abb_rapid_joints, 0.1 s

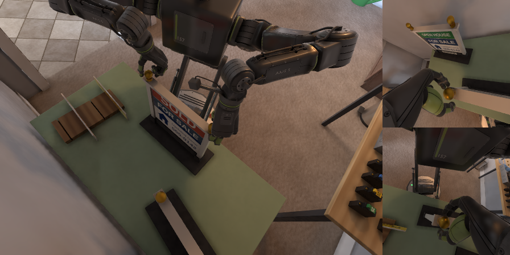R joints 112 30 -86 109 127 -89 -59, 336 -71 380, 26 -23 -94, -72 60 -35, 41, tips 15 19 124, 24 74 125, 7 75 125, -10 40 66, -21 39 60. L joints 139 46 -124 107 105 -80 72, 444 223 380, -31 -12 -94, -88 -33 33, 41, tips 15 -19 125, 24 -75 126, 7 -75 126, -10 -40 66, -21 -39 59. Torso joints 362. Base. Camera 756 210 961, -43 -8 -90, -38 92 10
T_ROB_R: MoveAbsJ [111.8,30.3,-85.8,108.9,127.3,-89.4,-58.6], vmax, fine, tool0;
T_ROB_R: g_MoveTo 40.7;
T_ROB_R: Set_thumb [15.1,18.7,124.3];
T_ROB_R: Set_index [23.8,74.0,124.7];
T_ROB_R: Set_middle [6.6,74.8,125.0];
T_ROB_R: Set_ring [-9.6,39.9,66.1];
T_ROB_R: Set_little [-21.5,38.8,59.6];
T_ROB_L: MoveAbsJ [138.7,46.0,-124.1,107.0,104.5,-79.6,72.4], vmax, fine, tool0;
T_ROB_L: g_MoveTo 41.0;
T_ROB_L: Set_thumb [15.0,-18.9,124.8];
T_ROB_L: Set_index [23.6,-74.5,125.7];
T_ROB_L: Set_middle [6.7,-75.2,125.6];
T_ROB_L: Set_ring [-9.6,-40.0,65.8];
T_ROB_L: Set_little [-21.0,-39.3,59.2];
Set_torso [362.4];
Set_base [0.0,0.0,0.0];

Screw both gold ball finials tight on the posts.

T_ROB_R: MoveAbsJ [108.9,27.0,-82.4,107.2,128.0,-98.5,-82.4], vmax, fine, tool0;
T_ROB_R: g_MoveTo 40.6;
T_ROB_R: Set_thumb [15.0,18.4,124.3];
T_ROB_R: Set_index [23.8,73.4,124.7];
T_ROB_R: Set_middle [6.7,74.7,125.0];
T_ROB_R: Set_ring [-9.6,39.9,66.2];
T_ROB_R: Set_little [-21.3,38.8,59.7];
T_ROB_L: MoveAbsJ [139.7,42.3,-126.1,106.1,106.5,-85.5,100.4], vmax, fine, tool0;
T_ROB_L: g_MoveTo 41.1;
T_ROB_L: Set_thumb [14.8,-19.0,124.8];
T_ROB_L: Set_middle [6.8,-75.3,125.4];
T_ROB_L: Set_ring [-9.7,-39.9,65.8];
T_ROB_L: Set_little [-20.8,-39.3,59.2];
Set_base [-0.2,-0.1,0.0];
